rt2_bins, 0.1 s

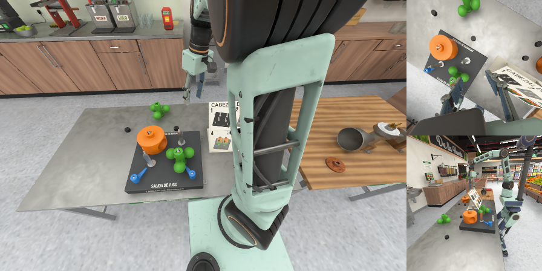R 482 104 307, 1 16 -99, 67 -74 -11, 66. Base. Camera -6 125 671, 60 -8 -80, -13 -99 0

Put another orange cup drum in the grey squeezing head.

0 142 114 124 121 128 106 133 128 128 128
